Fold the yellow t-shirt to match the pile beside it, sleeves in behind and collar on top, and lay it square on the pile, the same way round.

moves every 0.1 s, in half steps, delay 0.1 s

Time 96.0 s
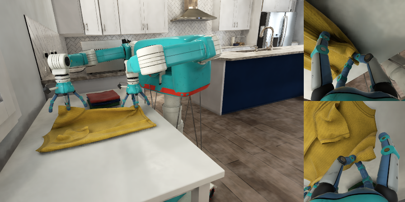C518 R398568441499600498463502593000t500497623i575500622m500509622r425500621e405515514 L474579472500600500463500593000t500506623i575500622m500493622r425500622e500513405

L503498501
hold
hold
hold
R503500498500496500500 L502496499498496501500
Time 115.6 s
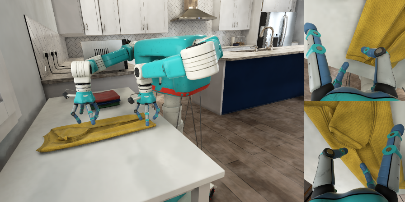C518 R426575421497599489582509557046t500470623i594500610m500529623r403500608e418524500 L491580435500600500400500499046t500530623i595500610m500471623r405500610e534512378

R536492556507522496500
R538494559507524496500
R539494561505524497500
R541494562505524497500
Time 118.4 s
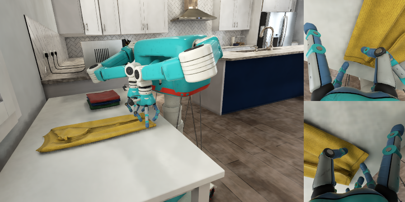C518 R476583465500600500600500501046t500470623i594500610m500529623r404500608e417536507 L490583436500600500400500499046t500530623i595500610m500471623r405500610e533514378

R504512500 L501512502
R504512500 L501512502
R503512501 L502512503
R503512501 L504510503
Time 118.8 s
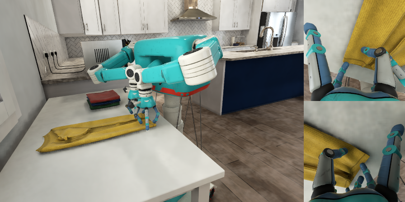C518 R477586465500600500600500501046t500470623i594500610m500529623r404500608e418538507 L490586436500600500400500499046t500530623i595500610m500471623r405500610e533516379

R503508501 L503508501
R503504501 L501506502
R502504499 L501504502
R500504500 L500504500
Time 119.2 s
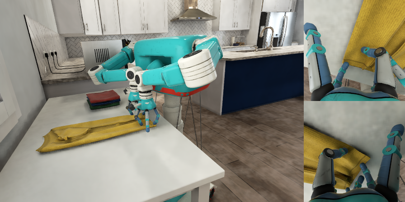C518 R477588464500600500600500501046t500470623i594500610m500529623r404500608e418539507 L490588436500600500400500499046t500530623i595500610m500471623r405500610e532518379

R501504502 L502504499
R501504502 L503504501
R500504500 L501506502m500499501
R500504500503500501500 L500504500
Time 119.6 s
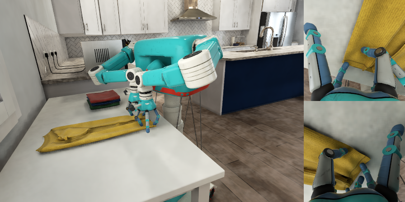C518 R477589464500600500600500501045t500470623i594500610m500529623r404500608e418540507 L490589436500600500400500499045t500530623i595500610m500471622r405500610e533519379

hold
Lm500499501
Rm500502501 Lt500501501
R498504501
Lm500498502
Rt500500501
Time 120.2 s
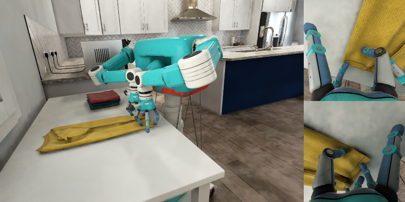C518 R477589464501600501600499501045t500470623i594500610m500529622r404500608e419540507 L490589436500600500400500499046t500529623i595500610m500470623r405500610e532519379

Rm500502502
hold
Rt500499500
hold
Rt500505500i502500498m500498501 Lt500496500i501500499m500504500
Rm500496501 Lt500495500m500505500
R499504503t500506500 L501504502t500495500m500505500
R497504504t500506499m500495500 L499502503t500495500m500505500
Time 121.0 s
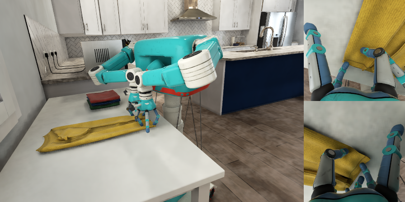C518 R477589464501600500600499501041t500473624i594500611m500528623r404500608e418540507 L490589436500600500400500499041t500527623i595500610m500472623r405500610e532519379

R495504503t500506499m500495500 Lt500495500m500505500
Rt500506500m500495500 L498504501t500495500m500504500
R497502504t500505500 Lt500495500m500504500
R497502504t500505500m500496501 L501504502t500495500m500504500
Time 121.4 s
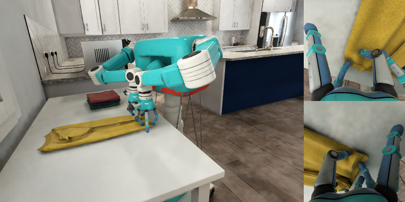C518 R477589465501600500600499501030t500480623i594500611m500523623r404500608e418540508 L490589437500600500400500499031t500522623i595500610m500478623r405500610e532519379

R497504504t500505500m500496501 L501504502t500495500m500504501
R497504504t500505500m500496501 L499504503t500495500m500504501
Rt500505500m500496500 Lt500495500m500504501
R495504503t500506499m500495500 Lt500495500m500505500
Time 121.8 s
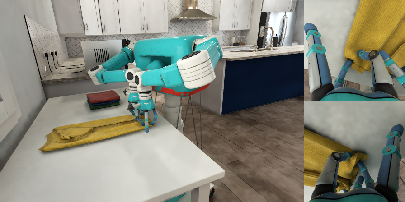C518 R477589465501600500600499501022t500484623i594500611m500520623r404500608e418540508 L490589437500600500400500499023t500517623i594500610m500481623r405500610e531519380

Rt500506499 L498504501t500495500m500505500
R497504504t500505500m500496501 Lt500494500m500505500
R497504504t500505500m500496500 L501504502t500494500m500505500
Rt500505500m500500501 L501504502t500499500m500505500
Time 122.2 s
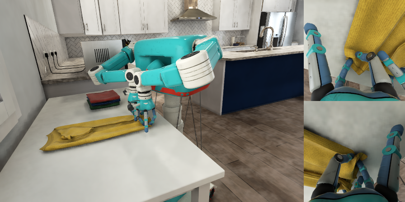C518 R476589465500600500600500501011t500491623i594500611m500515623r404500608e418540508 L489588437500600500400500499012t500511624i594500610m500486623r405500610e531519380

Rt500506499m500501500 Lt500492496m500511495r499500499
Rt500506499 Lt500480486i499500501m500527481r501500501
Lt500471477i497500503m500537466r504500503
R499504503t500512492i501500499m500483491r502500502 Lt500471475i494500504m500536464r506500505
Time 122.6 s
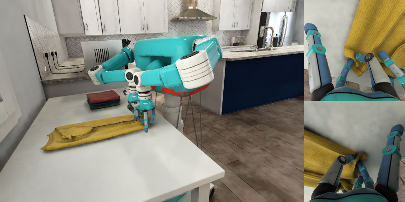C518 R476589465500600500600500501006t500495624i594500611m500515623r404500608e417540508 L489589437500600500400500499002t500507622i594500610m500492622r406500610e531519380

Rt500522482i499500501m500467477r504500504 Li494500505r506500504
Rt500528473i496500503m500460464r505500504 L503502501t500472476i495500504m500535465r505500504
Ri495500504m500462465r506500505 L503504501i494500504r506500504
Ri495500504m500463466r505500504 Li496500503r506500504
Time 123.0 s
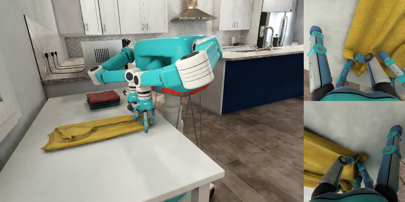C518 R476589465500600500600500501001t500498622i592500612m500512621r406500611e417540508 L489589437500600500400500499000t500506622i589500615m500492621r412500615e531519380

Ri494500504r505500504 Lr504500502
Ri496500503r505500504 Li498500501r503500502
Li499500500r503500502
Ri498500501 L503502501r504500502
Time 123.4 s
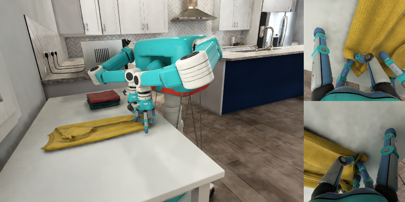C518 R476589465500600500600500501000t500498622i585500617m500512621r413500616e417540508 L489589437500600500400500499000t500506622i584500618m500492621r417500618e531519380

R504494503i499500500 L505496502i498500501r501500501
R506488503 L508490502i495500502r501500500
R509482504i497500502 L510482501i495500503
R509476504498498501500i495500503 L510476501i496500502r499500499
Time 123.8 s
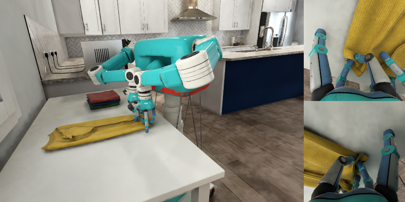C518 R476589465500600501600500501000t500498622i583500618m500512621r415500617e418539508 L489589437500600500400500499000t500506622i582500619m500492621r419500620e531519380

R511474503 L510474501i496500502r502500501
R511474503i498500501 L508472502i498500501r503500502
R511470503i499500500 L508470502502500499500i498500501
R509468504i499500500 L508468502r502500501
